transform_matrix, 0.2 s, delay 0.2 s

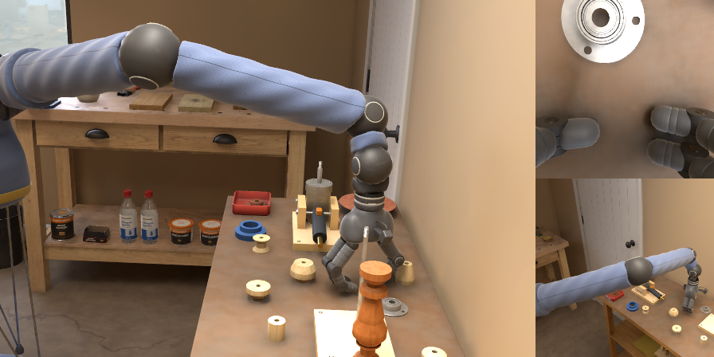R 293 -1135 866, 0 -1 -100, -81 58 -1, 41, tips 0 -32 159, 15 31 160, -15 31 160. Base. Camera -795 -1696 1504, 76 57 -32, 61 -79 4
matrix: -0.580 -0.815 0.004 0.293 -0.815 0.580 -0.009 -1.135 0.005 -0.008 -1.000 0.866; gripper: 0.041; thumb: 0.000 -0.032 0.159; index: 0.015 0.031 0.160; middle: -0.015 0.031 0.160
base: 0.000 0.000 0.000

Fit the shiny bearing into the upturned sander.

matrix: -0.601 -0.799 0.015 0.289 -0.799 0.600 -0.044 -1.145 0.026 -0.038 -0.999 0.891
